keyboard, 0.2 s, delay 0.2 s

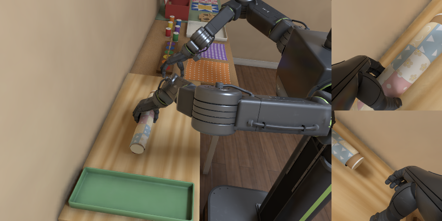R 67 538 898, 0 100 0, -99 0 13, 65, tips 12 0 105, 18 78 105, 3 78 105, -10 79 102, -23 80 90. L -31 597 675, -1 100 0, 96 1 -27, 42, tips 15 -10 104, 18 -65 105, 3 -64 105, -11 -63 103, -24 -62 92. Base. Camera 661, 4 63 77, 100 -7 0

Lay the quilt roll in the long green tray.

R> s1 L> a1 r4 s35 e13 x15
